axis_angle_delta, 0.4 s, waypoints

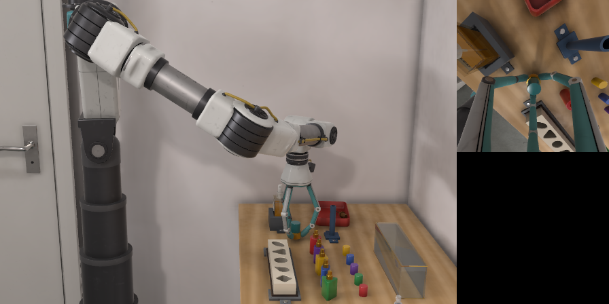R 521 -24 22, 0 0 -100, 31 -95 0, 25, tips 0 -17 198, 17 10 199, -17 10 198. Base. Camera 154 -1586 684, 11 96 -26, 99 -12 0

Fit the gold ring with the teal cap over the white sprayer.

position: -0.1 0.3 7.5; rotation: 0.02 0.00 1.00 11.9; gripper: 1.1; thumb: 0.0 1.5 -0.5; index: -2.0 -1.2 -0.8; middle: 2.1 -1.2 -0.8
base: 0.0 0.0 0.0
